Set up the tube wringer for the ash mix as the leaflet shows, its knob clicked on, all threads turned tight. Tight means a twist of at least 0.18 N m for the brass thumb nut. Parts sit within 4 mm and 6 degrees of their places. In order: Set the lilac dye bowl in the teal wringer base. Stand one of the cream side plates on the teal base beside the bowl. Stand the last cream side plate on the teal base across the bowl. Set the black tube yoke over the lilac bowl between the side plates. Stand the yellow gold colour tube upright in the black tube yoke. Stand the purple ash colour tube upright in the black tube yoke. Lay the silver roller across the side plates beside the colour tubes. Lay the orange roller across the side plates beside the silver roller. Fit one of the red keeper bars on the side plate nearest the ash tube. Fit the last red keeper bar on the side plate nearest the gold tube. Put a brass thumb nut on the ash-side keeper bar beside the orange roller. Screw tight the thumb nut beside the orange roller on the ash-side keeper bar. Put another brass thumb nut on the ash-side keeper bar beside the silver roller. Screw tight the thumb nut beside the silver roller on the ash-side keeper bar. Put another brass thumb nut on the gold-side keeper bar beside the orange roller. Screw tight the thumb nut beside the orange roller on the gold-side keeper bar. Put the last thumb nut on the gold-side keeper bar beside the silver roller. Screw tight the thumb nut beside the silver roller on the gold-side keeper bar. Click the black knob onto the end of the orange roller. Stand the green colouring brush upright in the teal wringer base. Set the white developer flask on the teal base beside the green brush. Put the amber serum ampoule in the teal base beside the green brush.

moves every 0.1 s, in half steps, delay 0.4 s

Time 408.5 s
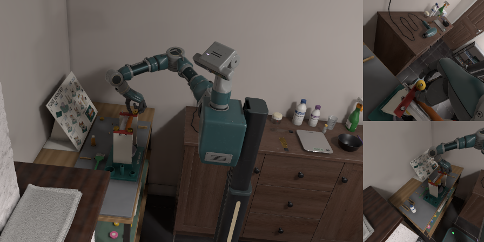C531 R465731646500600500597500525030t515524624i524569625m506570625r490541566l479540559e511668671

R502500499500502500500t500505500i500495500m500496500
R500500500500506500500
R501498497500508500500t500504500i500495500m500496500
R501498497501512502500t500504500i500495500m500496500
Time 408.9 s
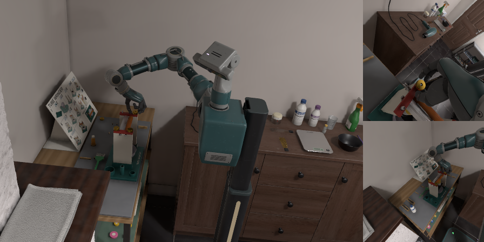C531 R465731646500600500597500524030t515524624i524569625m506570625r490541566l479540559e511667670

R501498497501518502500t500504500i499500500m500501500
R502500499500532500500t501502499i499498499m500499499
R502500499500550500500t501507498i499495498m500496498r500500498l500500499
R502500499501576502500t502509497i499493498m500493498r500500497l500500497e520506512
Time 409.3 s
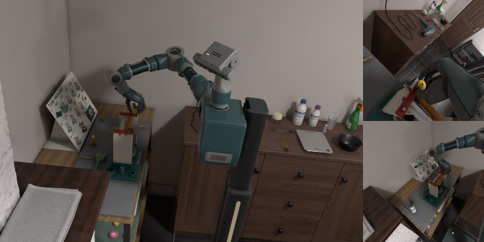C531 R465731646501600500598499520021t515529624i524564626m506566625r490541566l479540559e511667670

R504498498501596502500t502507498i499495499m500495499
R504498500501608502500t502507498i499495499r500500497l501500498
R503500501501610502500t501508498r500500497l501501498e561518532
R503500501503612501500t501509497i499494498m500495498l500500498
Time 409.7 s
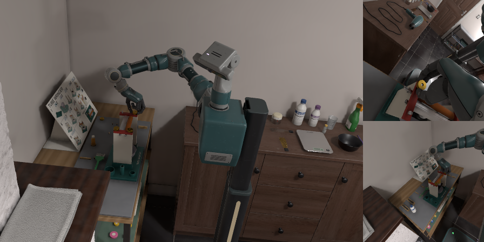C531 R465731646500600500600500492019t514531624i524564625m506566625r490541565l479540559e512668671

R504498498503612501500t501510497r500500497l500500498
R504498498501610502500t502511497i499493498m500494498l500500498
R504500500501610502500r500501497l500501498
R504500498501610502500l500501498
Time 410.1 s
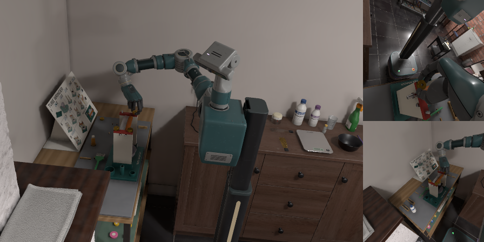C531 R465731647500600500565500424019t515531624i524563625m506565625r490540561l479540555e522671676

R504500498501610502500
R504498498501610502500t501511497i499494498r499501498l500501499
R503498496501608502500e581548497
R503500496501602502500
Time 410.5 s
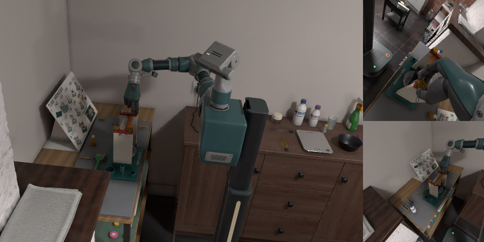C531 R466731647500600500491501400018t515531624i524563625m506565625r491541558l479541553e541678683

R503498496501596502500
R503498496502594499500e525514496
R503500496502594499500
R501500497501594502500
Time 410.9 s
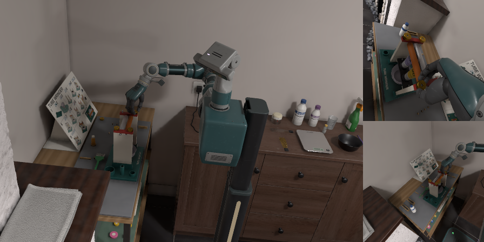C531 R466731647500600500424500435018t515530624i524562625m506565625r490542556l478542551e560687684

R503500496501598502500
R503498496502602499500
R500498496502606499500
R498500496503608501500e388438491
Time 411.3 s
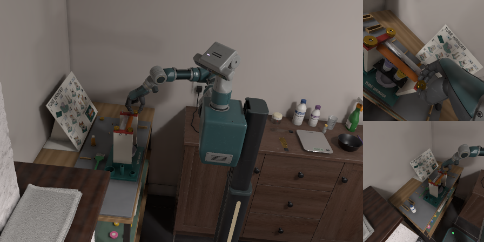C531 R466731647500600500400500497018t514530624i524563625m506565625r490542556l478542551e565690683

R498500496503612501500
R501498497503608501500t503511497r500501500
R503498496502572499500
R504498498502530499500
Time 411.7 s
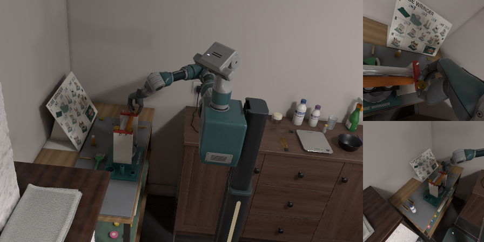C531 R466731646500600499424501565018t514530624i524562625m506565625r490542556l478542551e552683684

hold
hold
hold
R503498496500496500500t504510497i498496499
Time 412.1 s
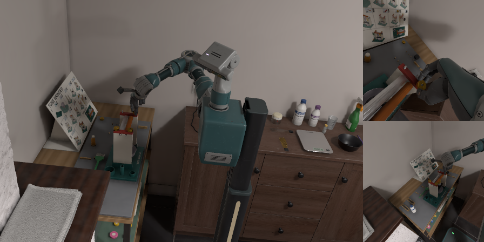C531 R466732646500600500475500597018t514530624i524562625m506565625r490542556l478542551e530673680

R505496497500490500500t502505499i499498500m500497499
R505496497500476500500t500499500i501500500m500501500
R504498498497458499500i501501500
R504498498497434499500t500498500i500501500m500502500
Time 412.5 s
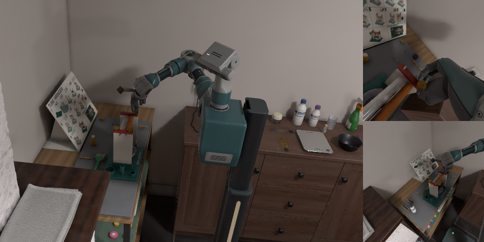C531 R466732646500600500475500597018t514530624i524562625m506565625r490543556l478542551e529672679

R504498500498412501500t500498500i499502500m500503500
R504498500500402500500t500497500i499502499m500503500
R504498498500400500500i500502499
R501500497498400501500
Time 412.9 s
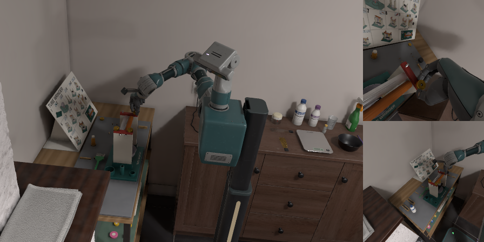C531 R466731646501600500454501589021t514529624i525564625m506566625r490543556l478542551e535675681

R502498499498406501500e575542493
R500496500499438503500i500499500
R499496498499474503500
Ri499497500
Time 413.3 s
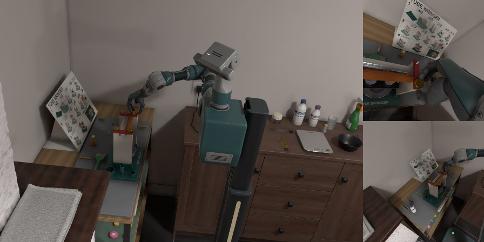C531 R467731646501600500408501539028t514526624i525568625m507569625r490543556l478542551e555684684

hold
Ri500499500
Rt501500500i499500500m500499500r500498505l500498504
R503502496t501504500i499496500m500495500r500498510l501497508
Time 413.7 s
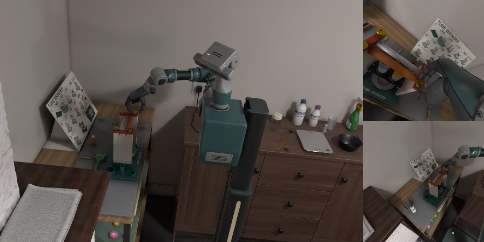C531 R467731647500600501400500504028t514526624i525568625m507570625r490543556l478542551e564689683

R499502494500502500500
R499502494i500501500m500495500
R500500496500502500500t500503500m500501500
R503500496500504500500t501507498i500496499m500496498
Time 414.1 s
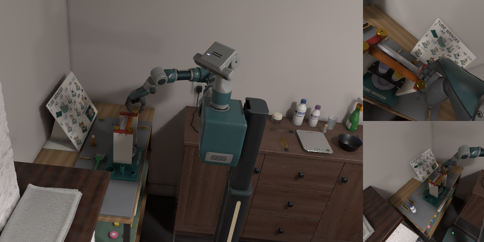C531 R466731646500600500400500504027t514526624i524567625m507569625r490541559l478540554e564690683

R504500498500506500500t502519494i499488497m499490496r500500497l500501498
R501498497500508500500t502519494m499489496l501500497
R501498497500510500500t502521493i498489497m499488496r500500497l501500497
R501498497501518502500t503522492i498489497r500500497l501501497
